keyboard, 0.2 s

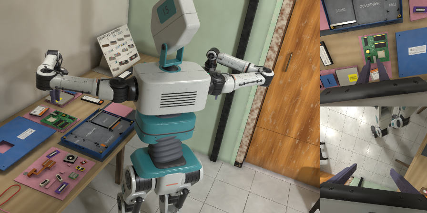R 372 920 1726, 0 100 0, -97 0 23, 128. L -465 973 1589, 0 100 -1, -42 0 -91, 24. Base. Camera 1094, 6 51 86, 99 -12 0

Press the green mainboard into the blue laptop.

L> a4 f34 s2
